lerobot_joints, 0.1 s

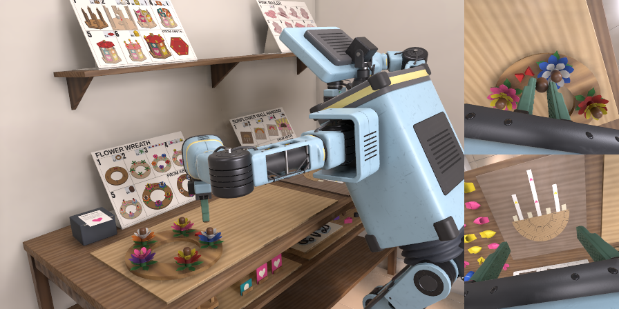R joints 4 121 34 112 119 -86 36, 424 -370 285, 0 0 -100, 0 100 0, 110. L joints 113 83 -90 117 -91 87 -98, 407 430 109, 0 -1 -100, -74 67 -1, 20. Torso joints 405. Base. Camera -467 1177 600, 68 -69 -26, -72 -69 -6
{"right_j1.pos": 3.9, "right_j2.pos": 121.0, "right_j3.pos": 34.0, "right_j4.pos": 111.6, "right_j5.pos": 119.1, "right_j6.pos": -86.2, "right_j7.pos": 35.8, "right_grip.pos": 100, "left_j1.pos": 113.3, "left_j2.pos": 82.7, "left_j3.pos": -89.9, "left_j4.pos": 116.5, "left_j5.pos": -91.3, "left_j6.pos": 87.0, "left_j7.pos": -98.1, "left_grip.pos": 18, "t1.pos": 405.3, "forward.pos": 0.0, "left.pos": 0.0, "turn_left.pos": 0.0}

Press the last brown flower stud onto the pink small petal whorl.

{"right_j1.pos": 3.8, "right_j2.pos": 121.1, "right_j3.pos": 34.0, "right_j4.pos": 111.6, "right_j5.pos": 119.1, "right_j6.pos": -86.2, "right_j7.pos": 35.8, "right_grip.pos": 100, "left_j1.pos": 112.2, "left_j2.pos": 84.5, "left_j3.pos": -88.6, "left_j4.pos": 108.1, "left_j5.pos": -91.1, "left_j6.pos": 87.1, "left_j7.pos": -108.3, "left_grip.pos": 8, "t1.pos": 405.3, "forward.pos": -0.1, "left.pos": 0.2, "turn_left.pos": 0.0}
